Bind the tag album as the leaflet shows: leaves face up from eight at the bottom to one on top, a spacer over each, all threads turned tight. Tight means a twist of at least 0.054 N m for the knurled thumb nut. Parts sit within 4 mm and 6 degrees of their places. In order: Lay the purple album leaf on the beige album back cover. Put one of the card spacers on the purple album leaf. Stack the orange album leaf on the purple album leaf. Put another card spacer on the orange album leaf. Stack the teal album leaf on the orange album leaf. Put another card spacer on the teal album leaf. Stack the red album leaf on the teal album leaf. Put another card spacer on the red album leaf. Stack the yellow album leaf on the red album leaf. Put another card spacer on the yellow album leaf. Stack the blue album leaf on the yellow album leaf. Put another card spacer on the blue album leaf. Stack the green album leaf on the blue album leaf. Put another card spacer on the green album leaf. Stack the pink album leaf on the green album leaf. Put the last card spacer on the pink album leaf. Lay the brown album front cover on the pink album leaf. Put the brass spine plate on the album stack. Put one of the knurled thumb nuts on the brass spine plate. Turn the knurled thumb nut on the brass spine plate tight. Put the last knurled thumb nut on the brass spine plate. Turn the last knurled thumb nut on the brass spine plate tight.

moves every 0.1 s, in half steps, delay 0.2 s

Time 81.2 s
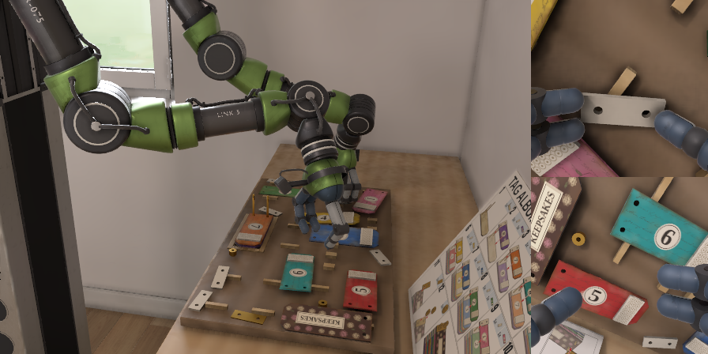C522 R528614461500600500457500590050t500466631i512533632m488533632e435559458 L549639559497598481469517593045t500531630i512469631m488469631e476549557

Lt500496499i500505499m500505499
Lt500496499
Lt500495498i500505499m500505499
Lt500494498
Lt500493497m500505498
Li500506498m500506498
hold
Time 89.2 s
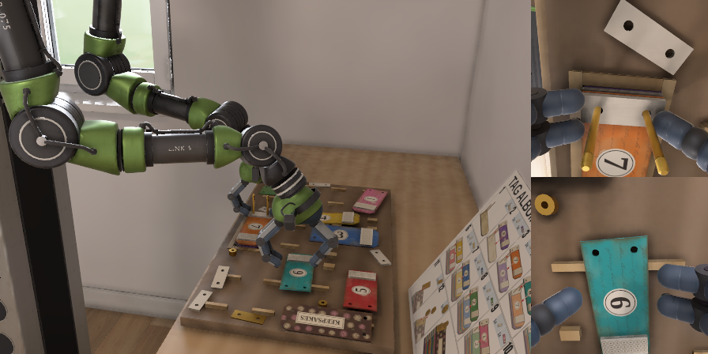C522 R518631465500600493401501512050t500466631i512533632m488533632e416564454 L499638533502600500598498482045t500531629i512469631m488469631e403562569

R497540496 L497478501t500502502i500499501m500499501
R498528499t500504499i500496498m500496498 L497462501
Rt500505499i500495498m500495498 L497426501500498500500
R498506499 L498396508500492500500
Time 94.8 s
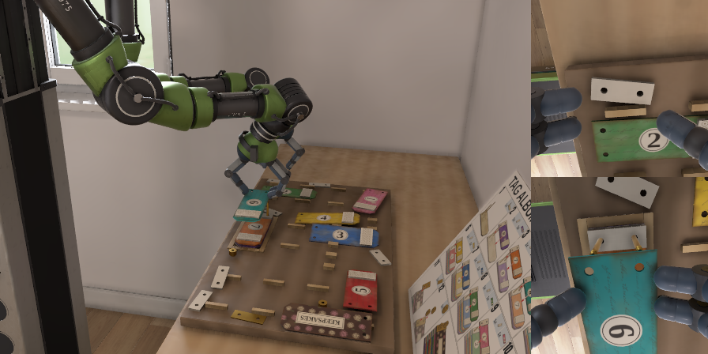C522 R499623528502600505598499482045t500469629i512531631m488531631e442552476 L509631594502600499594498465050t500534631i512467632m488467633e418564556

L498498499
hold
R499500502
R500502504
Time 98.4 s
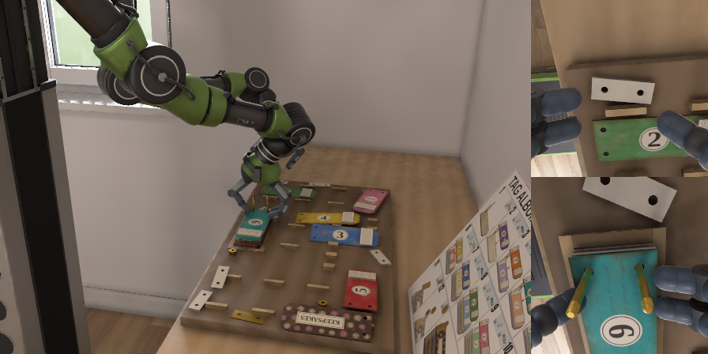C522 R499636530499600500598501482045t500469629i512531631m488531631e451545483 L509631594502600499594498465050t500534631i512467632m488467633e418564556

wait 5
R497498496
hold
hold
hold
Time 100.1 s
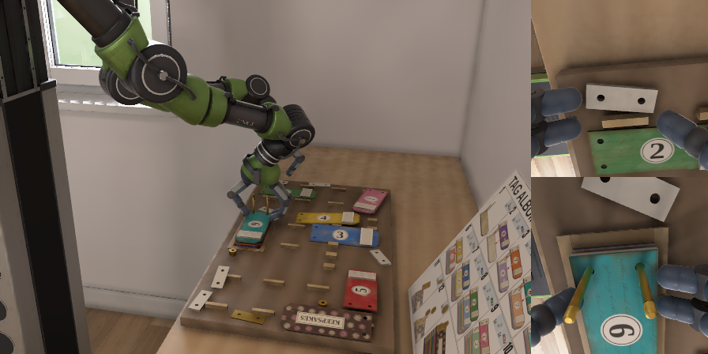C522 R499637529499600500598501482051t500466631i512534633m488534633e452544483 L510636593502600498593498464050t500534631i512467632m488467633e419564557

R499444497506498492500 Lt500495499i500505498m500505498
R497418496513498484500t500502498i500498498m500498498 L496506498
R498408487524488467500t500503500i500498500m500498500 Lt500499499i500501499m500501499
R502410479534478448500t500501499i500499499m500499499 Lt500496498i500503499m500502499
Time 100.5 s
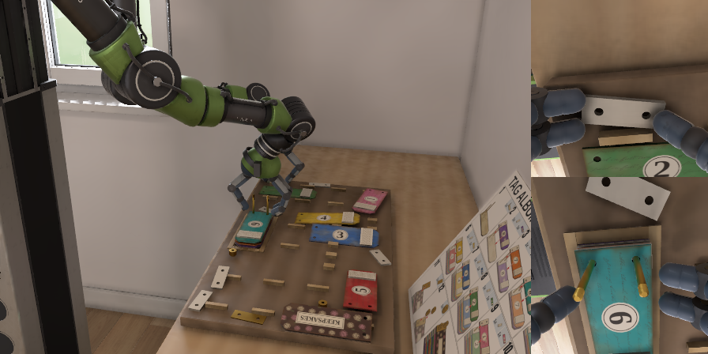C522 R500632530500600502598500482054t500464633i512535634m488535634e449547482 L510641593502600498593498464045t500531630i512470631m488469631e420564558

R508418468537462434500t500500499i500500499m500500499 Lt500493497i500504499m500504499
R522436453522438428500 Lt500490496i500506498m500506498
R538454441498412431500
R551474432471394440500
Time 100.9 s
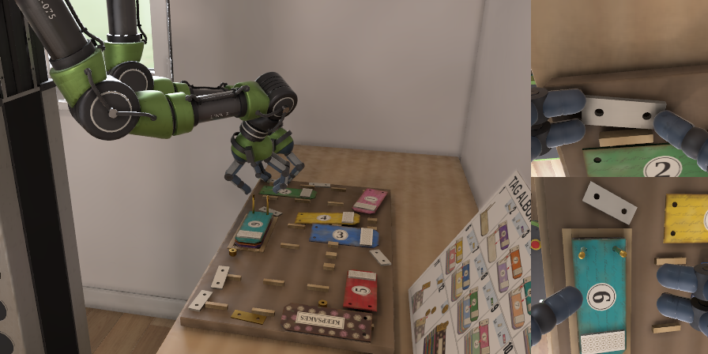C522 R501619527525595520597476493050t500466632i512533633m488533633e433557471 L510641593502600498593497464045t500532630i512470631m488470631e420564558

R560488428449384451500
R564496425436382462500
R566496422428380469500
R566496422425378479500
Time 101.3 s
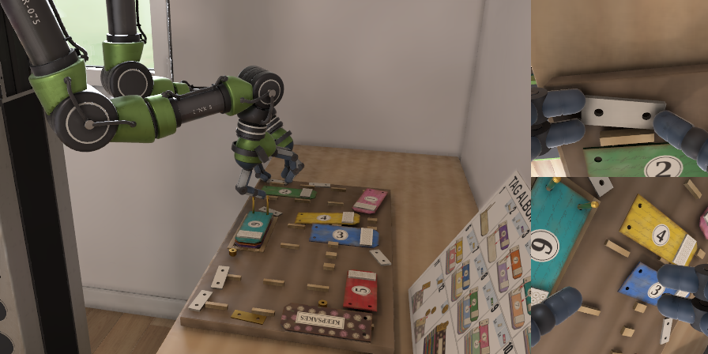C522 R510614517541587527573451547051t500466631i512533633m488533633e426561465 L510641593502600498593498464045t500531630i512469631m488469631e420564558

R567496420426376486500
R567496420429374494500
R567498420432372505500
R565498423440374516500
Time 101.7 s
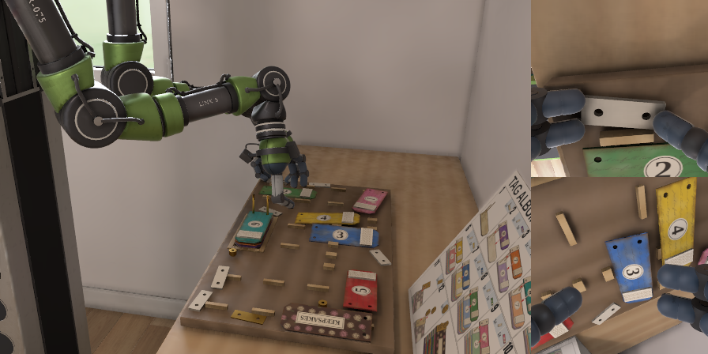C522 R520614505536591520520472594051t500466631i512533633m488533633e429560467 L510641593502600498593498464045t500531630i512469631m488469631e420564558

R561498430447382529500
R549498445458406537500
R538496461471434539500
R522496475482462529500
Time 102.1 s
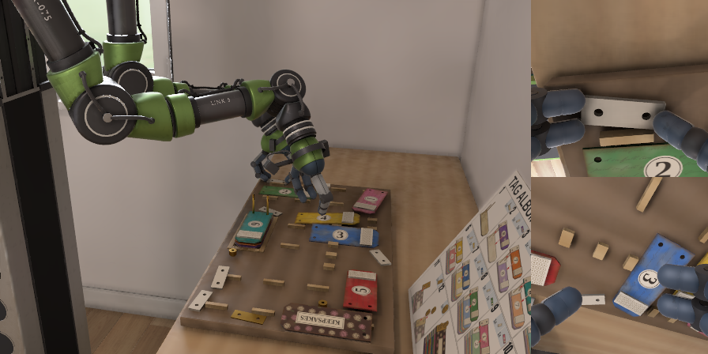C522 R529614494517598508458499591051t500466631i512533633m488533633e434558467 L510641593502600498593498464045t500531630i512469631m488469631e420564558

R509496487491482518500
R501498494
hold
hold
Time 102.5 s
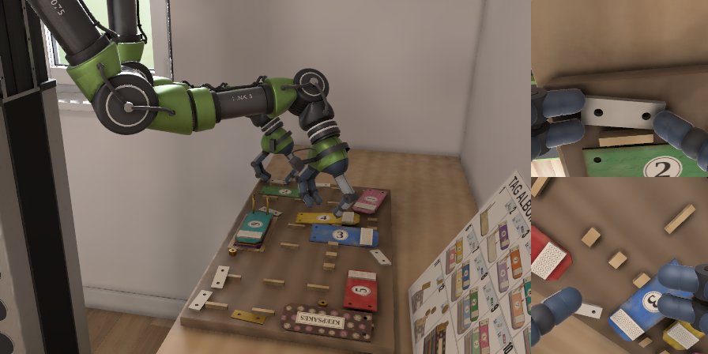C522 R533614490500600500439500579051t500466631i512533633m488533633e442554469 L510641593502600498593498464045t500531629i512469631m488469631e420564558

hold
R502500488500494500500 L498498499t500489496i500508498m500508498
R506502471498486499500 L498496499t500485493i500512496m500511496
R515510436498468499500 L498492499t500484493m500512496
R526522398497452501500 L498486499
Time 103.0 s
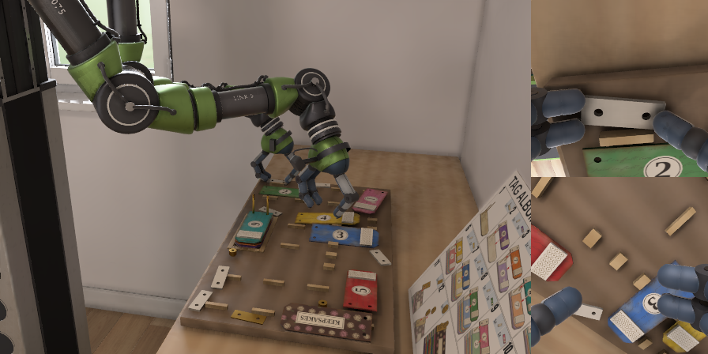C522 R533614490500600500438500579051t500466631i512533633m488533633e443554469 L510641593502600498593498464045t500531630i512469631m488469631e420564558

R537540359496432500500 L499476497
R544554334496422500500 L497462496501504498500
R546560330494420499500 L496432491503520495500
R544558342495426497500 L495406484506540489500
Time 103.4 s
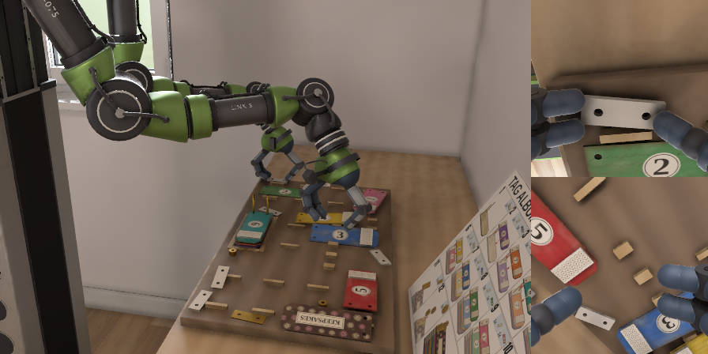C522 R537617477499600499423500563051t500466631i512533633m488533633e441556463 L510640593502600498593497464045t500531629i512469631m488469631e420564557

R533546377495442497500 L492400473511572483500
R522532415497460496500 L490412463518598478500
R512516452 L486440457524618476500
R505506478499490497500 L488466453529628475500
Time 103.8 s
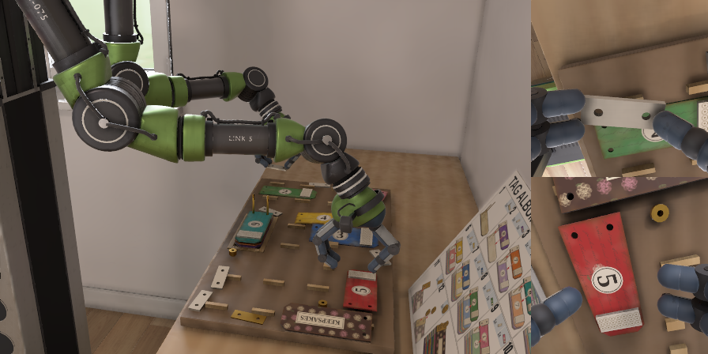C522 R543626453499600496404500528051t500466631i512533633m488533633e441556454 L509628591506600500586495449045t500531629i512469631m488469631e417564556

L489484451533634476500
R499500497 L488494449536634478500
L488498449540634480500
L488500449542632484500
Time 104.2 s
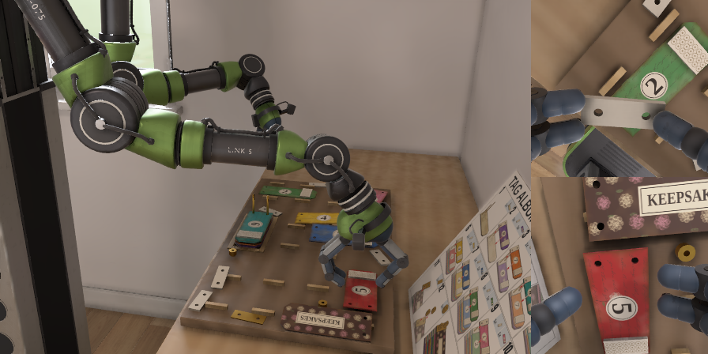C522 R545628447501600495402502519051t500466631i512533633m488533633e442556452 L508621585522597506537498407045t500531629i512469631m488469631e415564555

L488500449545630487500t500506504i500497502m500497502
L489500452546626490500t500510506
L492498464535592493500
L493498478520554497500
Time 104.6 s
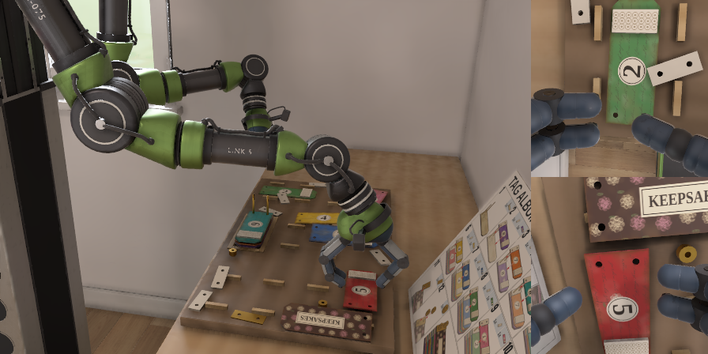C522 R545628447501600495402502519051t500466631i512533633m488533633e442556452 L507620577536593507468520407022t500518624i512479628m488479628e413564555

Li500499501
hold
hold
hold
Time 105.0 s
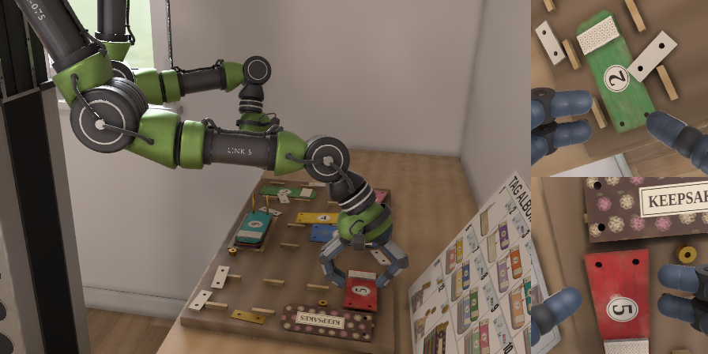C522 R545628447501600495402502519051t500466631i512533633m488533633e442556452 L506620573542591506436534431036t500527629i512474630m488474630e411564556

L499498497508510493500t500502500i500499500m500498500
L500500496515526488500t500508502i500493502m500493502
L503500490532556490500
L507500483547584495500
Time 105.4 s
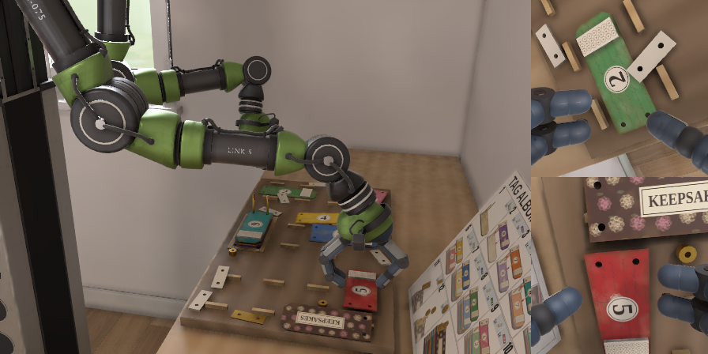C522 R545628447501600495402502519051t500466631i512533633m488533633e442556452 L506620573543590506435536433038t500528629i512473631m488473630e411564556

L511498479561608505500i500498500
L515498476567622515500
L517500477567630524500
L517502475565632532500
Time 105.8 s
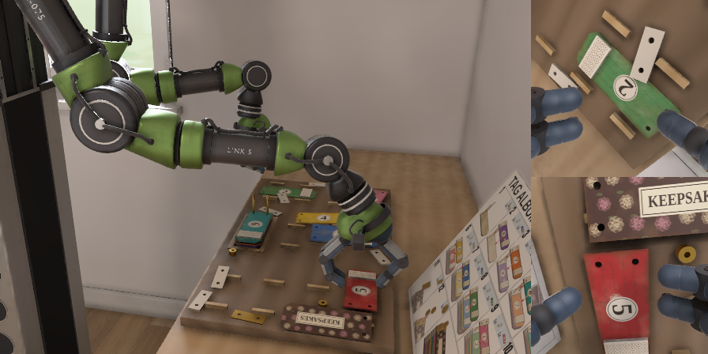C522 R545628447501600495402502519051t500466631i512533633m488533633e442556452 L508620570548587507416549478050t500534631i512467632m488467632e409563557

L517512475561636539500
L517526475555638547500
L517538477546636554500
L516546479536630557500
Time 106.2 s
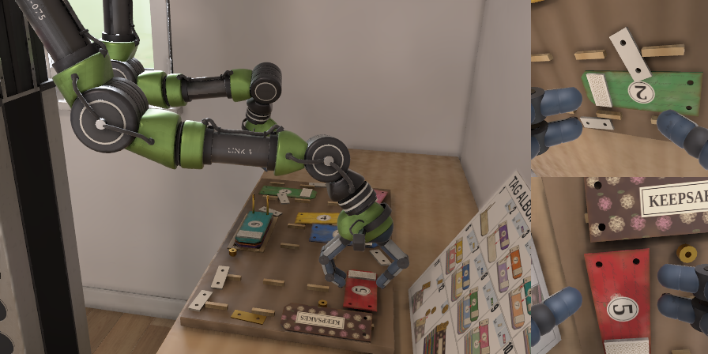C522 R545628447501600495402502519051t500466631i512533633m488533633e442556452 L510622567539592506421530554050t500534631i512467632m488467632e415564560

L513542484523606555500
L510530489513576549500
L505516494507544533500
hold
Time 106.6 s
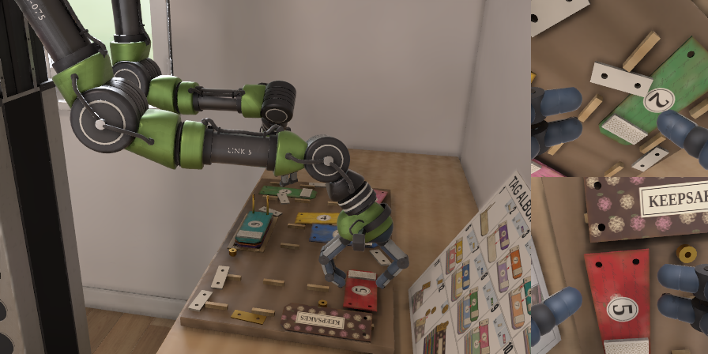C522 R545628447501600495402502519051t500466631i512533633m488533633e442556452 L513629564514599506469499595050t500534631i512467632m488467632e424565560

L498502499501508507500
hold
hold
hold
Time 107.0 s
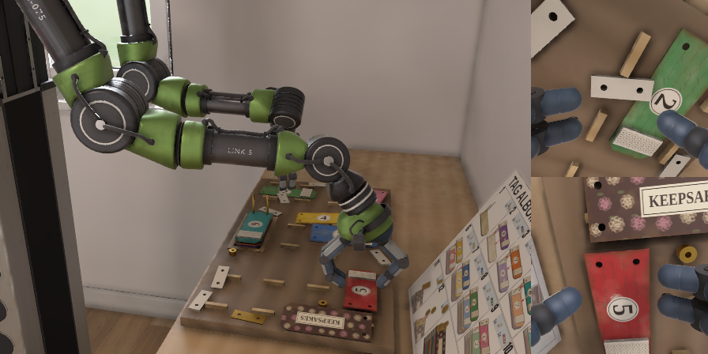C522 R545628447501600495402502519051t500466631i512533633m488533633e442556452 L513630563504600507482494598050t500534631i512467632m488467632e430564559

L498502499
L498506499499500502500
L500514500501500503500
L499524502500498504500
L501534503
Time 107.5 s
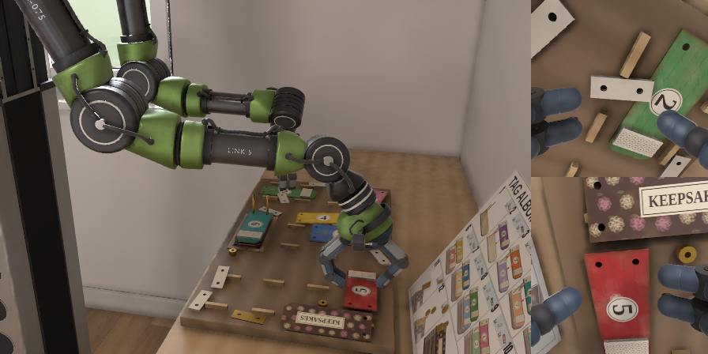C522 R545628447501600495402502519051t500466631i512533633m488533633e442556452 L513631563504600506482494598050t500534631i512467632m488467632e430564559

L501540503501498503500
L501540503501500503500
L499536502
L499528502
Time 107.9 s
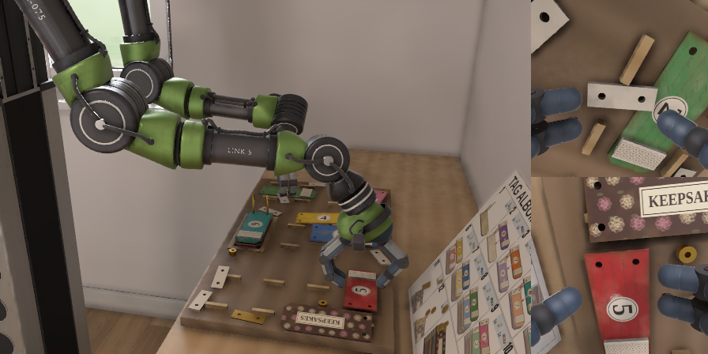C522 R545628447501600495402502519051t500466631i512533633m488533633e442556452 L513635563502600507482494598050t500534631i512467632m488467632e432564558

L497520501
hold
hold
hold
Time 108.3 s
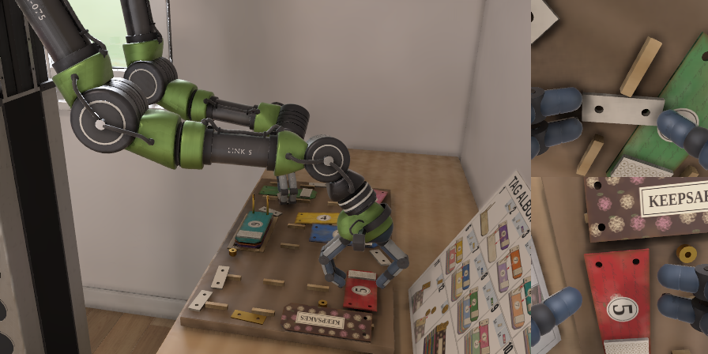C522 R545628447501600495402502519051t500466631i512533633m488533633e442556452 L514640564501600507482493598050t500534631i512467632m488467632e434564558

Lt500495498i500505498m500505498
hold
Lm500500499
Lt500499500i500501500m500501500
Lt500496498i500502499m500502499
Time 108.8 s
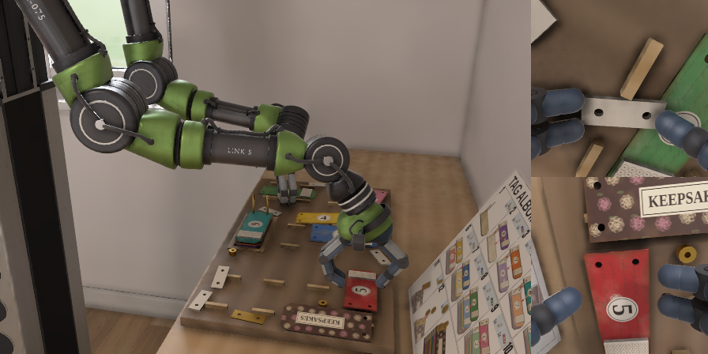C522 R545628447501600495402502519051t500466631i512533633m488533633e442556452 L514641564501600507482493598045t500532630i512470631m488470631e434564558

Lt500495498i500503499m500504499
Lm500503499
Lm500504499
Lt500494498i500504499
Lm500505499
Lt500493498i500505499
hold
Lt500492497i500506499m500506499
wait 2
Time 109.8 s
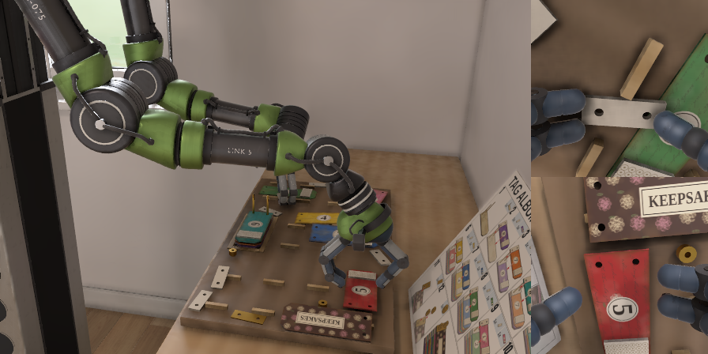C522 R545628447501600495402502519051t500466631i512533633m488533633e442556452 L513641564501600507482493598045t500532630i512470630m488470631e434564558

Lt500490496i500507498m500508497
L498496499t500489496i500508498
L498494499t500488495
L498488499m500509497
L498480499t500487495i500509497
L496468498500504500500
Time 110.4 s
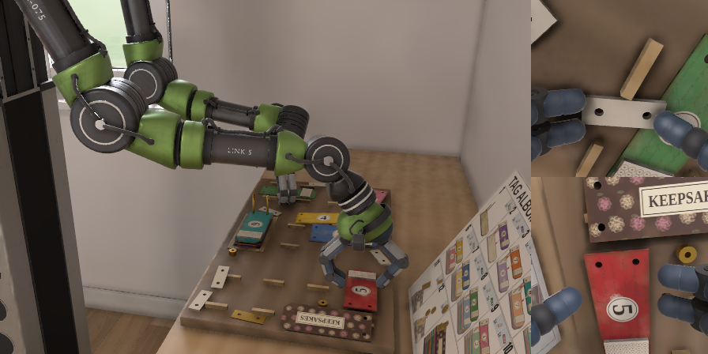C522 R545628447501600495402502519051t500466631i512533633m488533633e442556452 L513641564501600507482493598045t500532629i512470631m488470631e434564558

L494442490499516502500t500486494i500510496m500511496
L490416481499534502500
L481404463498564504500
L473408448498590504500t500485493i500511496m500512495
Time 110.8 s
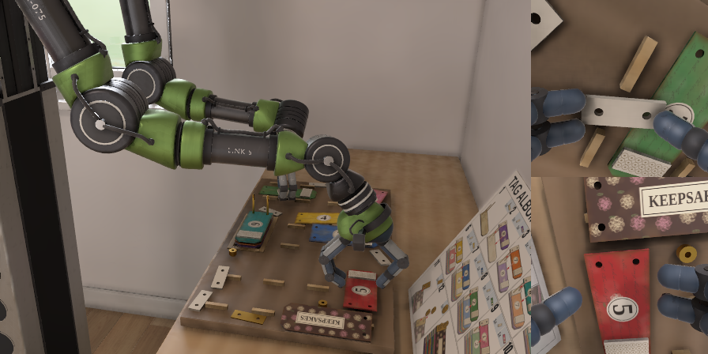C522 R545628447501600495402502519051t500466631i512533633m488533633e442556452 L513637563501600507484493599045t500531629i512470631m488469631e432564558

L466432435497612505500
L465458430497624505500
L464480427495630504500
L465490425496632503500
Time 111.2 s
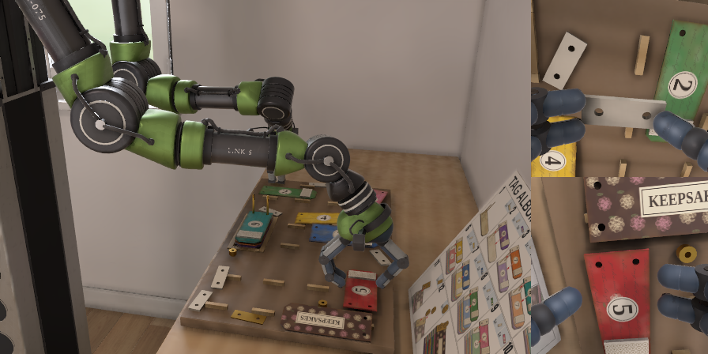C522 R545628447501600495402502519051t500466631i512533633m488533633e442556452 L510623556501600505524495597045t500531629i512470631m488469631e422565560

L465496425496632500500
L465498425496632500500
L466498428496628498500
L467500433496618498500
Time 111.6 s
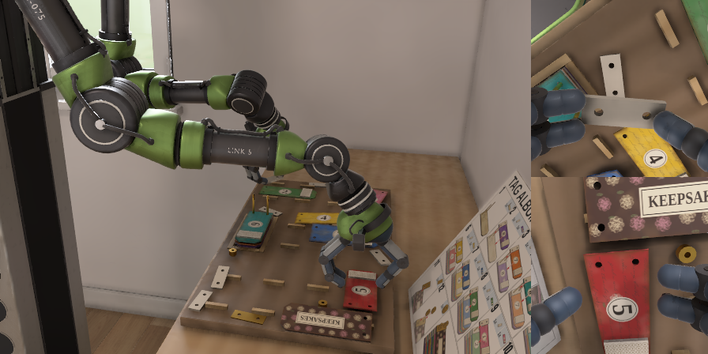C522 R545628447501600495402502519051t500466631i512533633m488533633e442556452 L505621545500600503581498559045t500531629i512470631m488469631e410563566

L474506446495592497500
L484512462495566497500
L490512477496538498500
hold
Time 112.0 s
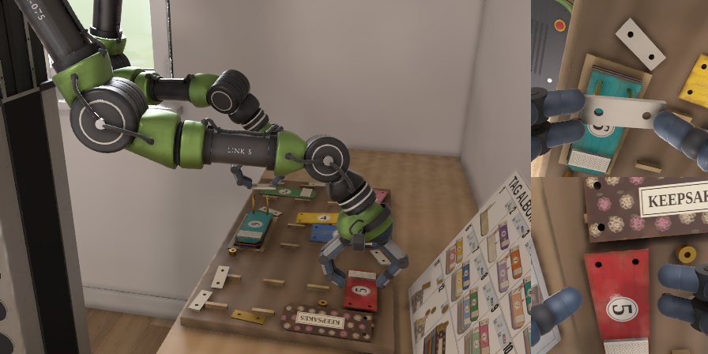C522 R545628447501600495402502519051t500466631i512533633m488533633e442556452 L500621534501600501600499499045t500531629i512470631m488469631e403562570

hold
hold
L497500501
hold
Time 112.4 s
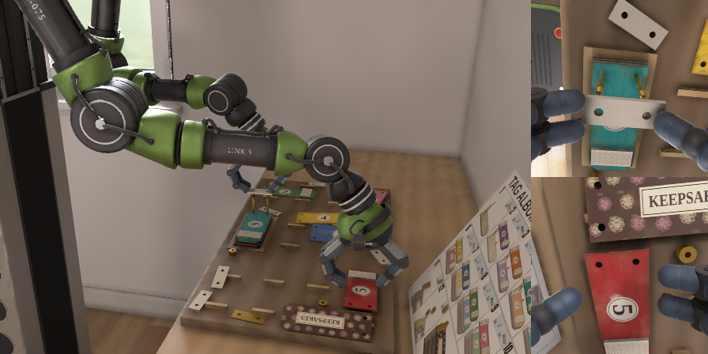C522 R545628447501600495402502519051t500466631i512533633m488533633e442556452 L499622532502600500598498482045t500531629i512470631m488469631e401561570

hold
L498500504
L498502508
L499504511
L498506512
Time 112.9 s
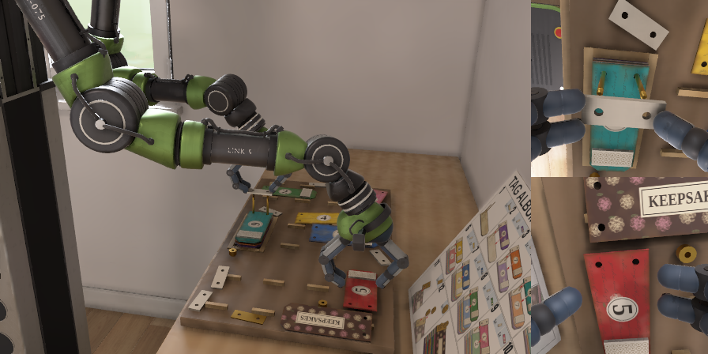C522 R545628447501600495402502519051t500466631i512533633m488533633e442556452 L499622532502600499598498482045t500531629i512470631m488469631e401561570

L498506508501498498500
L497506505
L498508504
L497510501
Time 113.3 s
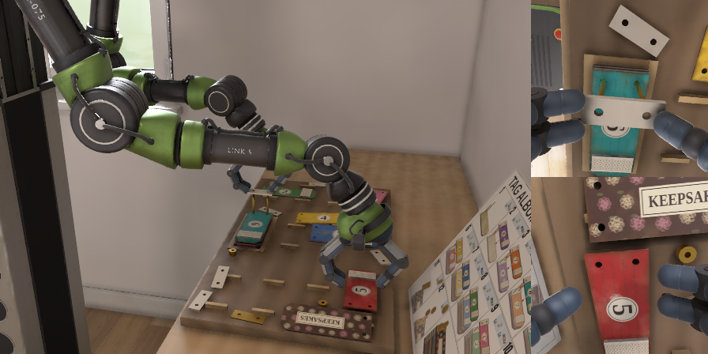C522 R545628447501600495402502519051t500466631i512533633m488533633e442556452 L499623533502600499598498482045t500531629i512470631m488469631e401561570

L498512499
L498512499
L498514499
L498514499
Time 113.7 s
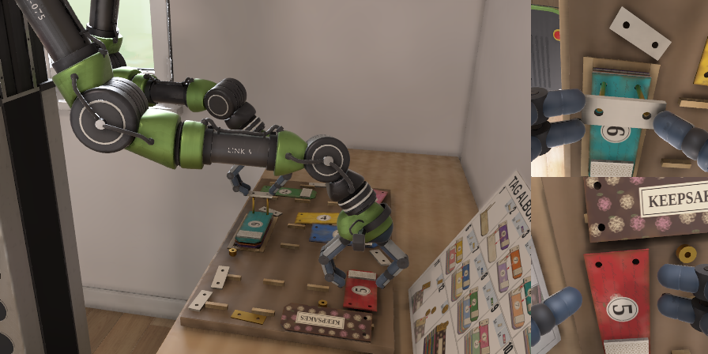C522 R545628447501600495402502519051t500466631i512533633m488533633e442556452 L499625534502600500599498483045t500531629i512470631m488469631e400561570

L497514501
L497514501
L499514502
L500514500
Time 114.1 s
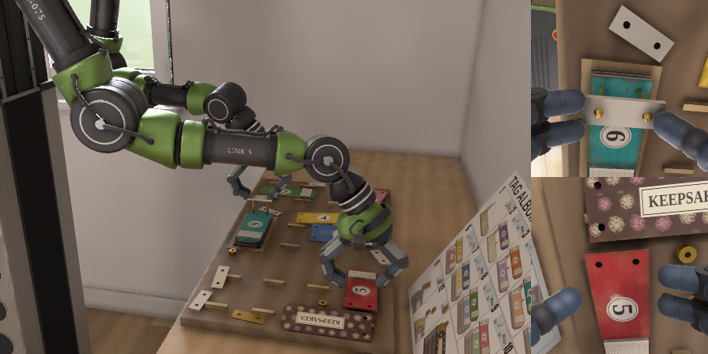C522 R545628447501600495402502519051t500466631i512533633m488533633e442556452 L499627534502600500599497483045t500531629i512470631m488469631e401561570

L498514499
L498514499
L498512499
L498512499
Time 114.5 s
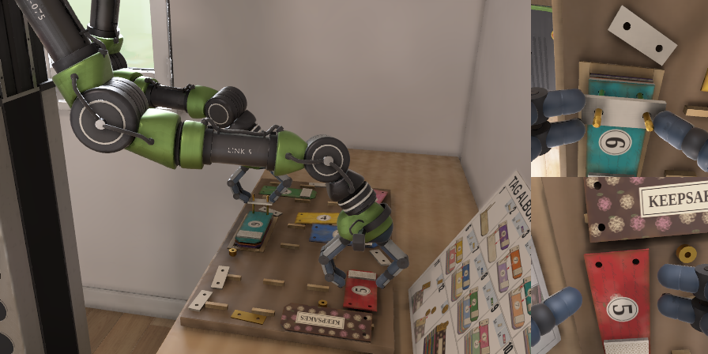C522 R545628447501600495402502519051t500466631i512533633m488533633e442556452 L499630534503600500599497483045t500531629i512470631m488469631e401561569

L498512499
L497514501
L497514501
L497514501
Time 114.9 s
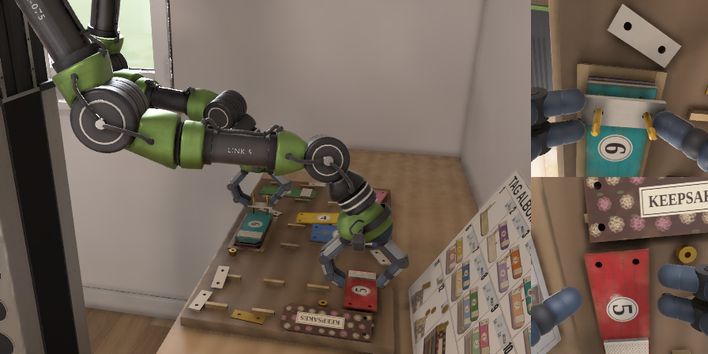C522 R545628447501600495402502519051t500466631i512533633m488533633e442556452 L499632534503600500599497483045t500531629i512470631m488469631e401561569

L500514500
L498514499
L498514499
L498512499
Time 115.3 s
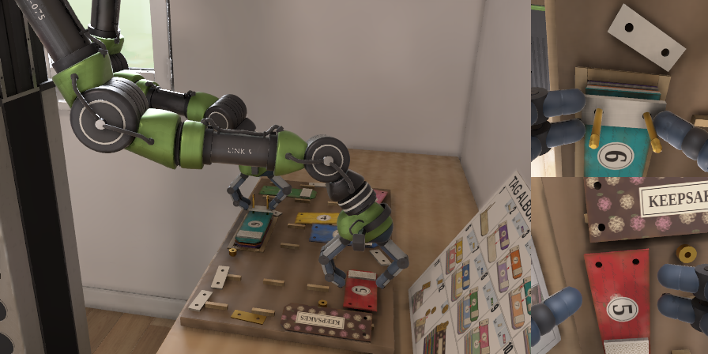C522 R545628447501600495402502519051t500466631i512533633m488533633e442556452 L499634534503600500599497483045t500531629i512470631m488469631e402561569

hold
hold
L497502501
hold
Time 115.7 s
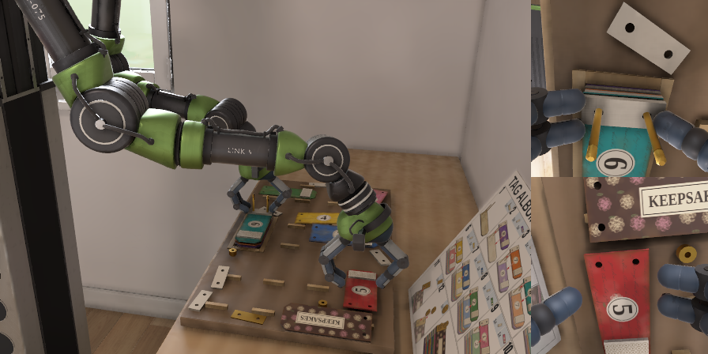C522 R545628447501600495402502519051t500466631i512533633m488533633e442556452 L499636534503600500599497483045t500531629i512470631m488469631e402561569

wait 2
R497502501 L498500499t500488496i500509497m500510496
R498508504497500501500 L498502499t500496499i500503499m500503499
R498522504 L498500499t500501500i500499500m500499500
R500534504495498502500 L500498500t500502501i500498501m500498501
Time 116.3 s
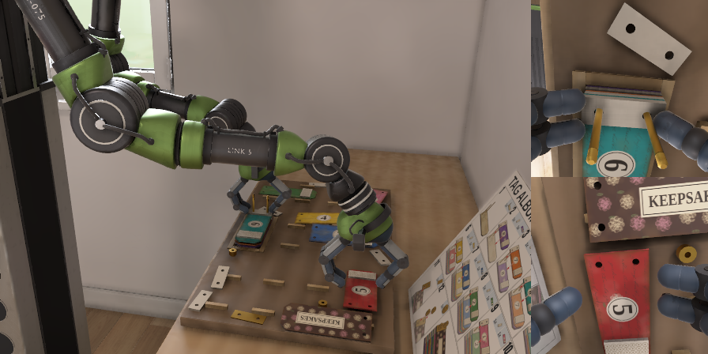C522 R545629447501600495402502519051t500466631i512533633m488533633e442556452 L499637534503600500599497483045t500531629i512470631m488470631e402561569

R499542502 L500494500t500504503i500496503m500496503
R498544499 L500488500i500496504m500496504
R496536498500500500500 L497478501
R498524499t500504498i500496498m500496498 L497462501t500501501i500499501m500499501
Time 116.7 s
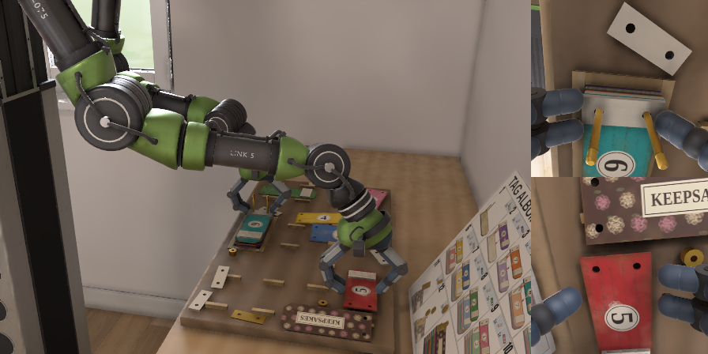C522 R545633447500600493402501518051t500466631i512533633m488533633e444555453 L499637534503600500599497483049t500533631i512468632m488468632e402562569

R498514499t500505498i500495498m500495498 L498428504500498500500
L502398510500490500500t500499500
Rt500504500i500495500m500495500 L513388536499468502500t500496499i500502500m500502500
Rt500503499i500498499m500498499 L526400568499440502500t500499500i500501500m500501500
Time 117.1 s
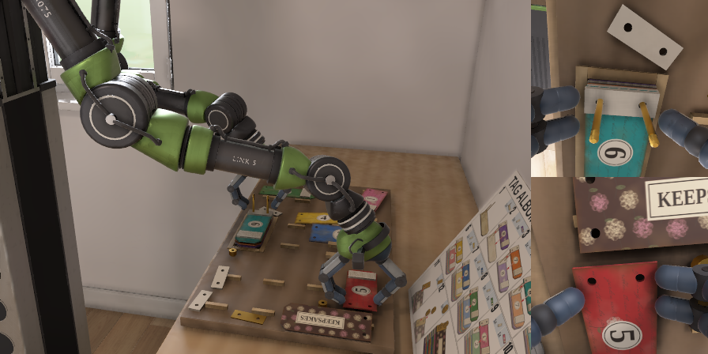C522 R545638447500600493402501518045t500469630i512531631m488531631e446554453 L499631534503600500599497483054t500536633i512465635m488465634e401561569

Rt500506497i500496498m500496498 L543432608498406504500t500497499i500502499m500502499
Rt500509496i500494497m500494497 L557460641498378504500t500495499i500504499m500504499
R498498499t500508497i500494498m500494498 L566482663499358502500t500493498i500505499m500505499
Ri500495499m500495499 L569492674501348503500t500502500i500499499m500499499
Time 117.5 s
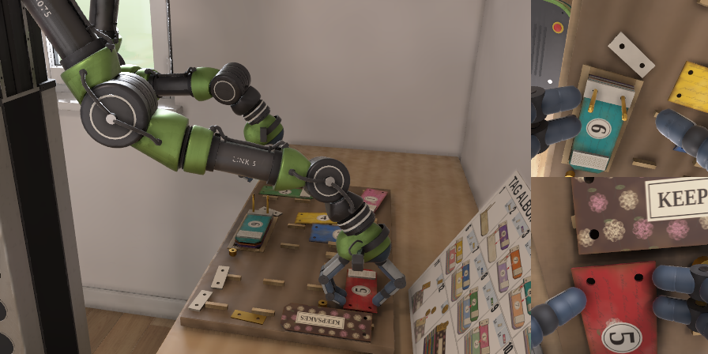C522 R545638447500600493402501518041t500471629i512529631m488529630e446554453 L502616542502600499600498508050t500534632i512466634m488466634e401561567

Rt500497503i500501502m500501502 L559496650502368501500t500505500i500498499m500498499
Rt500495503 L540496600504412502500
L518498552
Ri500501500
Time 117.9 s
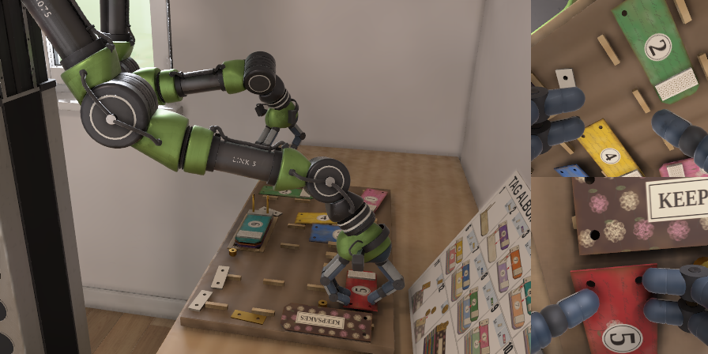C522 R545638447500600493402501518029t500477627i512523629m488523629e446554453 L513614566501600498568501574047t500532631i512468633m488468633e414564561

L499498506503494499500
hold
hold
hold
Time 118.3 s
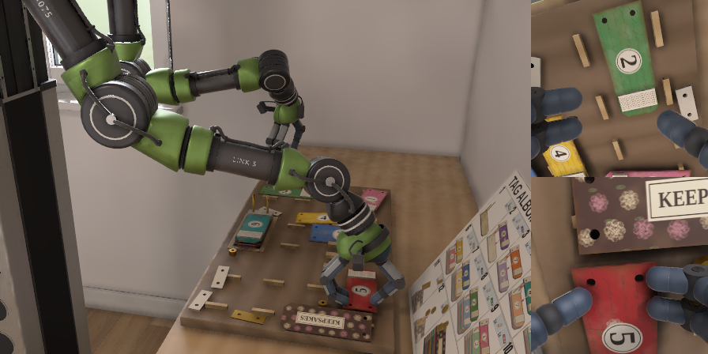C522 R545638447500600493402501518036t500473629i512526631m488526631e446554453 L515614573500600499552500585050t500534631i512467633m488467633e419564560

Rt500494500i500506500m500506500
Rt500493502i500508502m500508502
Rt500494502
hold
